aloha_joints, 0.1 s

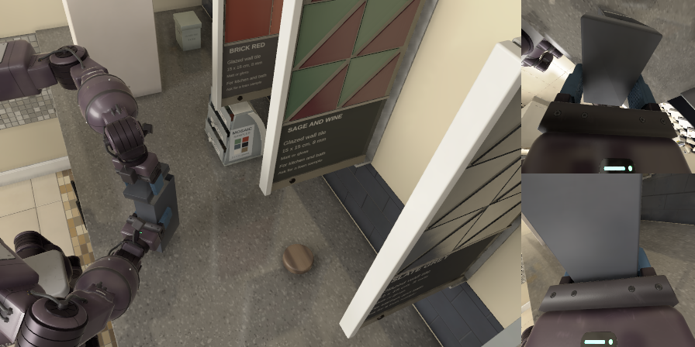R joints 79 81 -111 123 -85 -50 -18, 550 -225 1080, 70 70 12, 71 -71 1, 58. L joints 107 9 -67 72 -90 94 -50, 532 -218 1196, 13 -3 -99, 71 -70 11, 67. Torso joints 260. Camera 429 -949 2077, 34 56 -76, 90 -42 9
[1.860, 0.165, -1.174, 1.264, -1.578, 1.643, -0.866, 0.71, 1.373, 1.413, -1.934, 2.139, -1.482, -0.874, -0.322, 0.62, 0.260]

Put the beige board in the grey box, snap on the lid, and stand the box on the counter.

[1.859, 0.147, -1.183, 1.227, -1.590, 1.628, -0.887, 0.61, 1.373, 1.414, -1.933, 2.140, -1.483, -0.876, -0.322, 0.52, 0.261]
